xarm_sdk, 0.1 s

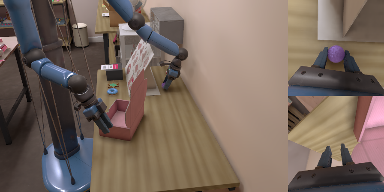R 546 -187 891, 46 20 -87, -39 92 0, 30. L 413 439 798, -33 -20 -92, -61 79 5, 48. Base. Camera 1249 -803 1569, -55 67 -50, 78 63 -1
right.set_servo_cartesian([546.2, -186.8, 891.1, 179.9, 30.0, -157.1])
right.set_gripper_position(267)
left.set_servo_cartesian([413.3, 439.4, 797.6, 176.6, -22.6, -140.8])
left.set_gripper_position(431)
base.move(0.0, 0.0, 0.0)

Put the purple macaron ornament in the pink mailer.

right.set_servo_cartesian([546.5, -187.0, 890.9, 179.8, 30.0, -157.2])
left.set_servo_cartesian([440.5, 398.1, 820.7, 174.8, -23.8, -141.9])
left.set_gripper_position(412)
base.move(0.0, 0.2, 0.0)
